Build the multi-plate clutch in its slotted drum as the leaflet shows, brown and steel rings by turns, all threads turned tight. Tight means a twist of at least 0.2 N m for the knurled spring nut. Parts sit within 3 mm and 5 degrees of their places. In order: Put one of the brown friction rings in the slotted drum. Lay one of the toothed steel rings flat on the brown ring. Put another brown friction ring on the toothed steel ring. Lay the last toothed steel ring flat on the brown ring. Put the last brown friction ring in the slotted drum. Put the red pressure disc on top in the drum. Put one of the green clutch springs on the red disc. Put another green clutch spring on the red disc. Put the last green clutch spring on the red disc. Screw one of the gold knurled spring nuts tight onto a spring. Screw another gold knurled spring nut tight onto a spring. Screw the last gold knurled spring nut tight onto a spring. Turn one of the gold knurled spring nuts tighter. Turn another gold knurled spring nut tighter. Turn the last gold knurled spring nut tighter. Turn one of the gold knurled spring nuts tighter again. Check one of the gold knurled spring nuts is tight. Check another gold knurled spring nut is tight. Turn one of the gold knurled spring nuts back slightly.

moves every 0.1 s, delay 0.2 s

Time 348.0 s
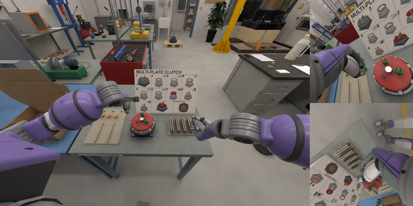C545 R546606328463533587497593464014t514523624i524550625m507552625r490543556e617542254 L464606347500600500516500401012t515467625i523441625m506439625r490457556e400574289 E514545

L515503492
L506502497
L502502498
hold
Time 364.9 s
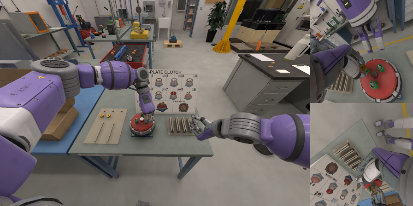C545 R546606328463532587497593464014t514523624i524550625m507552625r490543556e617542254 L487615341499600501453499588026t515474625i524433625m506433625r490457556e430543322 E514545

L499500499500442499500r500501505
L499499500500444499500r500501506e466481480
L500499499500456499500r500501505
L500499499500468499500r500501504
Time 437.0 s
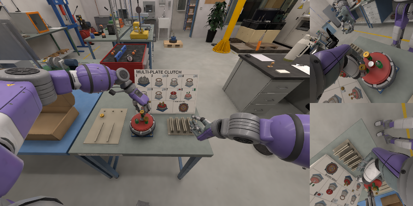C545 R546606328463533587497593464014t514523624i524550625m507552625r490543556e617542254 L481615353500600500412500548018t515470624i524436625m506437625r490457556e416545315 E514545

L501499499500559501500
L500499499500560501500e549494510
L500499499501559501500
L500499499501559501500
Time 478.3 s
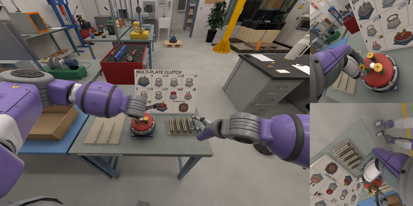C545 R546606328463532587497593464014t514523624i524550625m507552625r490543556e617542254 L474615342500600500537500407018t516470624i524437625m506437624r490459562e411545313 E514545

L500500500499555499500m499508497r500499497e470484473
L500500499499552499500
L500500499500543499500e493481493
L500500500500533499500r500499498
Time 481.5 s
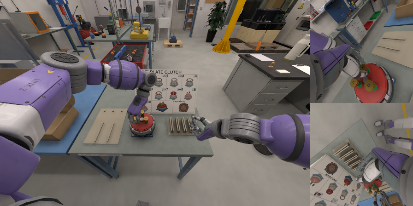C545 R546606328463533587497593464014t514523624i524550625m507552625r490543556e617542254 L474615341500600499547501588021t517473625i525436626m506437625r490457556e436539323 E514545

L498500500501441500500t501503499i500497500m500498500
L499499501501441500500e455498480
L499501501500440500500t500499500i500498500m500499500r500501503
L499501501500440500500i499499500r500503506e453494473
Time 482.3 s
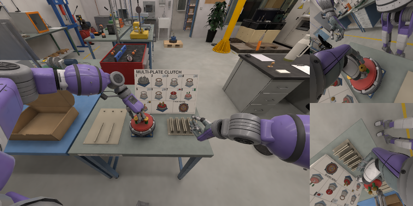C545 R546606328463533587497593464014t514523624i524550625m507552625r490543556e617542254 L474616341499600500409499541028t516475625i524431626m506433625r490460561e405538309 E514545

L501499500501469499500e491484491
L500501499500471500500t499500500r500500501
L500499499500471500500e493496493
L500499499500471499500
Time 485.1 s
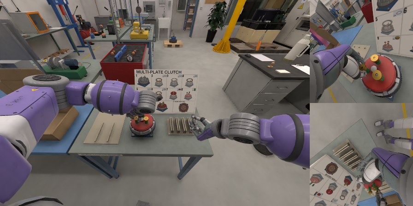C545 R546606328463533587497593464014t514523624i524550625m507552625r490543556e617542254 L474615341500600499576500434020t515471624i524436625m506437625r490460565e421551317 E514545

L500500500500557499500t501484496m499508497
L500499500500559500500t501482495i498508498m499509497r500500497e456482468
L500500499500558500500t502480494i498509498r500499497
L500500499500556499500m500510496
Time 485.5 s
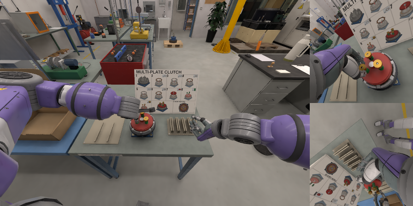C545 R546606328463533587497593464014t514523624i524550625m507552625r490543556e617542254 L474615341500600499516499401019t515471624i524437625m506437625r490460561e406545309 E514545

L500500499499551499500t501481494i499510497r500499497e482481484
L500500500499543499500
L501500500499534499500
L500500499500528499500r500499499
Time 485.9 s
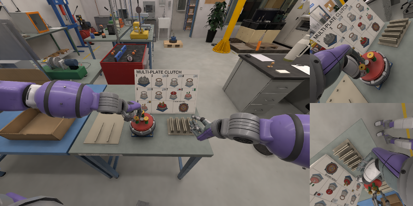C545 R546606328463533587497593464014t514523624i524550625m507552625r490543556e617542254 L474616341499600500441499419018t515469624i524436626m506437626r490458558e394538299 E514545

L500500499500526500500
L500500500500526500500
L500500500500527500500e506501506
L500500500500528500500e503515503
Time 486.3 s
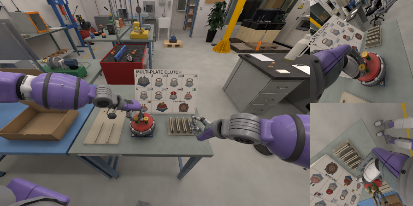C545 R546606328463533587497593464014t514523624i524550625m507552625r490543556e617542254 L474615341500600500412500452018t514470624i524437625m506437625r490457556e395532300 E514545

L500500500500529500500e503521503
L500500500499531500500
L500500499499540500500
L501500499500552500500
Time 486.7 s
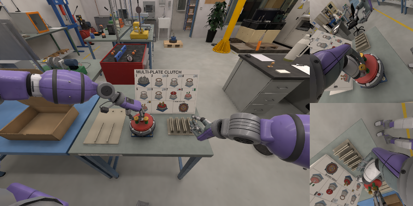C545 R546606328463533587497593464014t514523624i524550625m507552625r490543556e617542254 L474615341499600500401500489018t514470624i524437625m506437625r490457556e396535302 E514545

L501500499500557500500
L501500499500558500500
L501500499500559500500e546504527
L500499499500559500500
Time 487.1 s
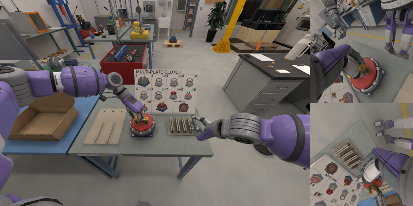C545 R546606328463533587497593464014t514523624i524550625m507552625r490543556e617542254 L474615341500600500415500553018t514470624i524437625m506437625r490457556e406541310 E514545

L500499499500559501500e546497521
L500500499500558502500e542493517
L500499499501559501500t503480493m500508497
L500499499501556501500e528492508
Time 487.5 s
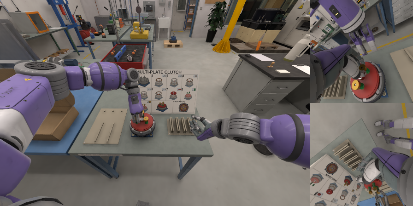C545 R546606328463533587497593464014t514523624i524550625m507552625r490543556e617542254 L474616341501600500483501598018t514471624i524438625m506438625r490457556e424542320 E514545

L500499500501535501500
L500499500501515501500
hold
Lt499482494i498508497m500507497
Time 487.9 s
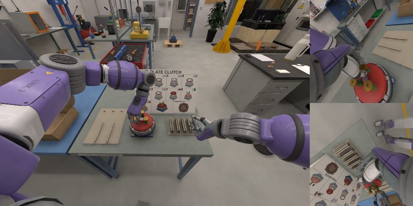C545 R546606328463532587497593464014t514523624i524550625m507552625r490543556e617542254 L474616341501600499551500586018t517471624i524437625m507438625r490457556e436540323 E514545

Lt499485496i498507498m500505498
Lt500495499i500502499m500502499
L499500500500496501500t501500500i501500500m499500500
L499500500500477500500t501501500i500499500m500499500
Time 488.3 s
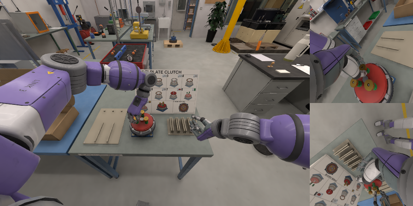C545 R546606328463533587497593464014t514523624i524550625m507552625r490543556e617542254 L474616341500600500553500585019t516471624i524437625m507438625r490457556e436540323 E514545

L499500500500456500500t500501500i500498500m500498500e480504495
L498500500500444500500t500502500i500497500m500497500
L499500501500441500500t501502500i500497500m500497500
L499500500501441500500t501502499e458500483
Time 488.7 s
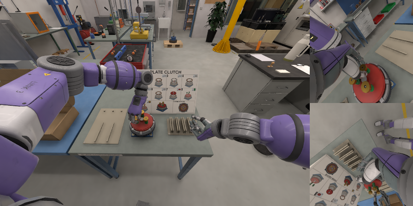C545 R546606328463533587497593464014t514523624i524550625m507552625r490543556e617542254 L474616341500600500524500597023t516474625i524436625m507437625r490457556e432541322 E514545

L499500500501441500500t500500499i500498500m500497500r500501503
L500499500500440500500t499499500r500501505e453495475
L500500500500441499500i499499500r500501505
L499500501501441499500t499499501r500501506e458491470
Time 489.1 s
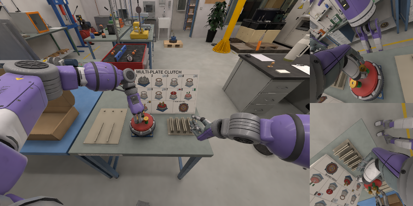C545 R546606328463532587497593464014t514523624i524550625m507552625r490543556e617542254 L474616341499600501445499584028t517476624i524433625m506433626r490458557e416541316 E514545

L499499501501442499500t499500500r500501505
L500499500501451499500e475486478
L501500499500463499500
L501500500500469499500r500500501
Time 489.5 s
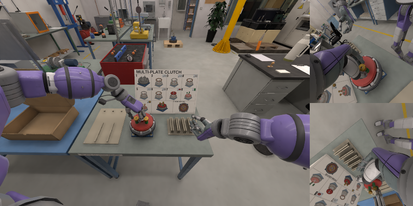C545 R546606328463532587497593464014t514523624i524550625m507552625r490543556e617542254 L474616342498600500401498516028t516475625i523432625m506432625r490459564e400538305 E514545

L500500500500471500500e495485495
L500500499501472500500
L501499499500472499500
L501500499500472499500
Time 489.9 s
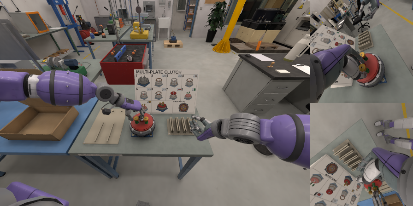C545 R546606328463533587497593464014t514523624i524550625m507552625r490543556e617542254 L473616341499600499405499468028t515475624i523432625m506432625r490459566e395533301 E514545

L500500500500472500500
L499500501500466501500
L500500501501458500500e507513507
L501499501501451500500
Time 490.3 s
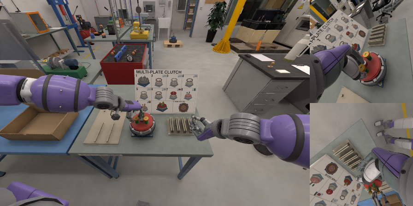C545 R546606328463533587497593464014t514523624i524550625m507552625r490543556e617542254 L474616341500600499425499434028t515475624i523432625m506432625r490459566e393535299 E514545

L501499501501445500500
L500500501501442500500e537516531
L501501500501441501500
L501500500500441501500
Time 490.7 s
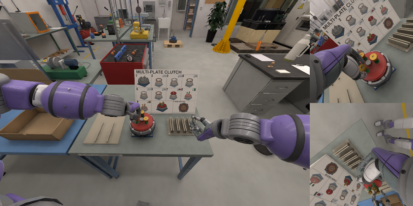C545 R546606328463533587497593464014t514523624i524550625m507552625r490543556e617542254 L474615341500600499482499402028t515475624i523432625m506432625r490459566e399541304 E514545

L500500500499442501500e546517523
L500500499499452501500
L500500499500473502500
L500501499
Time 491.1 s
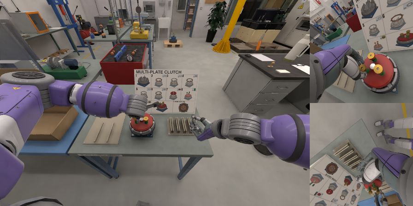C545 R546606328463533587497593464014t514523624i524550625m507552625r490543556e617542254 L474615341501600500560499420028t515475624i523432625m506432625r490459566e416548315 E514545

L500501499499499501500
hold
hold
L500500500500501500500t500495500i500505500m500505500
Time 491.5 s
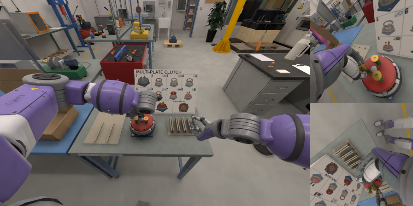C545 R546606328463533587497593464014t514523624i524550625m507552625r490543556e617542254 L474615341500600500578500437028t515475624i523432625m506432625r490459566e422550317 E514545

hold
Li500505500m500506500
L500500500500501500500t500499500i500501500m500501500
Lt500492498i500504499m500504498r500500499
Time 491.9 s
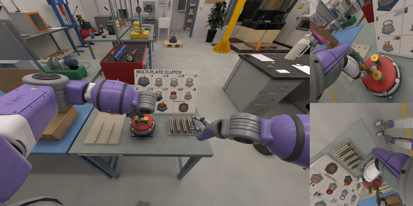C545 R546606328463533587497593464014t514523624i524550625m507552625r490543556e617542254 L474615341500600500577500436022t515472625i524435626m506435626r490459566e422550317 E514545

L500500500500504500500t501484495i499507497m500507496r500500497
L500500500500523500500t501483494i499508497m499508496
L500500501500543500500t501486496i499507498m499507498r500500497e469484487
L499500500500555500500r500500497
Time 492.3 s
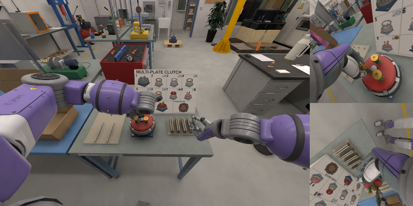C545 R546606328463533587497593464014t514523624i524550625m507552625r490543556e617542254 L474616341500600500574500432019t515470624i524436625m507437625r490459564e421550317 E514545

L499499500500558499500t501485496i499508498m500507498
L500500500500559499500t500483495i499509498m500508497r500500497e455483469
L500500500500558499500t500481494i498510497m500509496
L500500500499554500500r500499497
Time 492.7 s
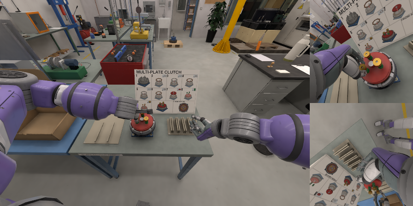C545 R546606328463533587497593464014t514523624i524550625m507552625r490543556e617542254 L474616341499600500505500400018t516470624i524436625m505437625r490459561e406544310 E514545

L500500499499553500500e482481483
L500500499500543499500r500499498
L500500500500534498500
L500500499499527499500
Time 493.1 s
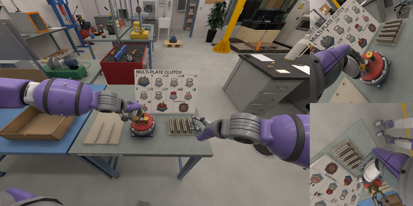C545 R546606328463533587497593464014t514523624i524550625m507552625r490543556e617542254 L474616341498600500435499424018t516470624i523436625m505437625r490458557e394537300 E514545

L500500499499524500500r500499499e509481509
L500500500500524500500e509485509
L500500500500525500500e505500505
L500499500500527500500e501515502
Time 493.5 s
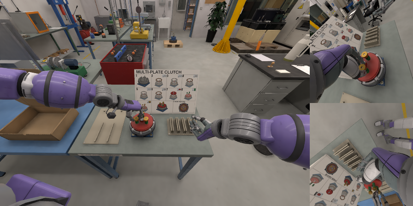C545 R546606328463533587497593464014t514523624i524550625m507552625r490543556e617542254 L474616341500600500411499454018t515470624i523436625m505437625r490458556e395530301 E514545

L500499500500528500500e502521502
L500500500500529500500e504521504
L500500499500536500500
L500500499500548500500
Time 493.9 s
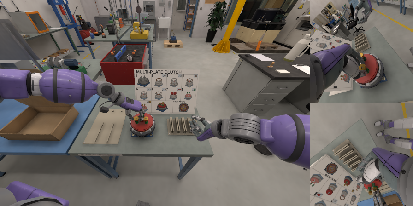C545 R546606328463533587497593464014t514523624i524550625m507552625r490543556e617542254 L474615341499600500401499490018t516470624i523436625m505437625r490457556e397533302 E514545

L500499499500555500500
L501500499499559500500t499482494
L501500499499560500500e546504529
L500499499500560500500
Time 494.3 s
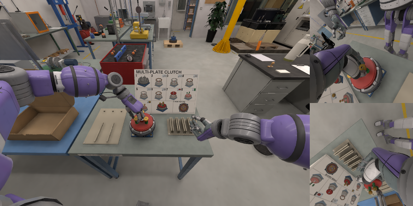C545 R546606328463533587497593464014t514523624i524550625m507552625r490543556e617542254 L474615341500600500416500554018t516470624i523436625m505437625r490457556e404540309 E514545

L500499499501559501500
L500499499501558501500e543494517
L500499499500559501500
L500499499501559501500t501480493m501507497e534489510
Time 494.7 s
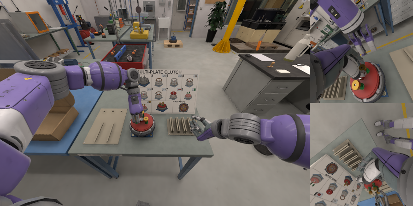C545 R546606328463533587497593464014t514523624i524550625m507552625r490543556e617542254 L474616341501600500485500599018t515471624i523437625m505438625r490457556e422542319 E514545

L500499499501544502500
L500499500501522502500
hold
L499499500
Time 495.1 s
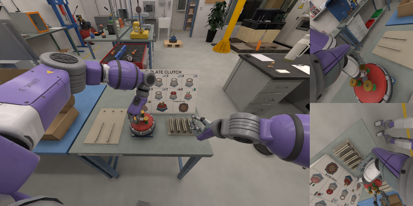C545 R546606328463533587497593464014t514523624i524550625m507552625r490543556e617542254 L474616341500600499552500586018t516471624i523437625m506438625r490457556e436539323 E514545

Lt499481494
Lt499491498i499504499m500503499
L499500500501499500500t501500500i500499500m500499500
L499500500501485500500t500501500
L500500500501463500500t500501500i500498500m500498500
L499500500501447500500t500501500i500498500m500498500e474504494
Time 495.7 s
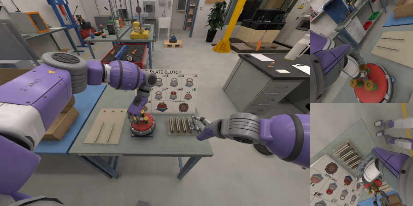C545 R546606328463533587497593464014t514523624i524550625m507552625r490543556e617542254 L474616341500600499553501585020t516472624i524436625m507437625r490457556e437539324 E514545

L498500501500442500500t500501500i500498500m500497500
L498500501500440500500t500501499m500498500e460500486
L499500500500442500500
L499500500500442500500m500498500r500501502
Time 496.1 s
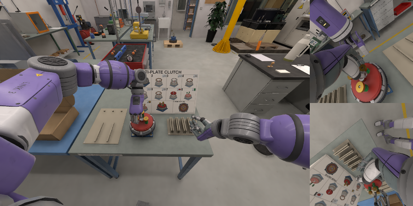C545 R546606328463533587497593464014t514523624i524550625m507552625r490543556e617542254 L474616341500600500491500600025t516474624i524434625m507435625r490457556e427541321 E514545

L499500500500441500500i500499500r500501505e454495473
L499500501501440500500t499500501r500502506
L500500500501441500500i500499500r500501506
L500500500501448499500r500501505e470487476
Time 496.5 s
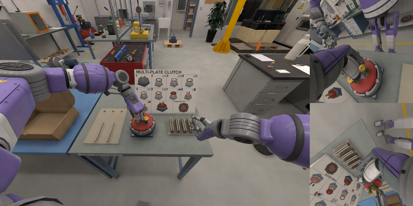C545 R546606328463533587497593464014t514523624i524550625m507552625r490543556e617542254 L474616341499600499421500561027t516475624i524433625m507432625r490458558e409540312 E514545

L500499500501459499500
L501499500501468499500e490484491
L501499500501472499500r500500501
L500500499500472500500e494495493
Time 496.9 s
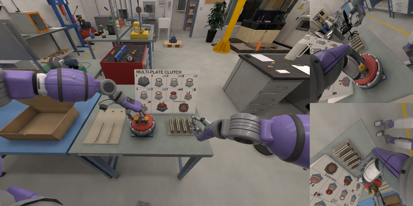C545 R546606328463533587497593463014t514523624i524550625m507552625r490543556e617542254 L474616341499600500400499493028t515475625i524432625m507432625r490460565e397535303 E514545

L500500499499472500500
L500500499500471500500
L500500500500472500500
L500500501501467500500
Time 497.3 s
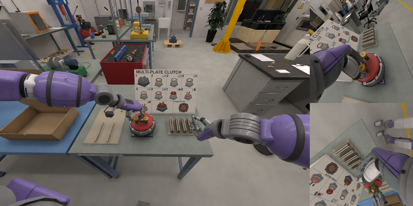C545 R546606328463532587497593464014t514523624i524550625m507552625r490543556e617542254 L474616341499600499411499455028t515475625i524432625m507432625r490460566e395532300 E514545

L500500501501460500500
L500500501501453500500
L501499501501447500500e522514521
L501499501501443500500
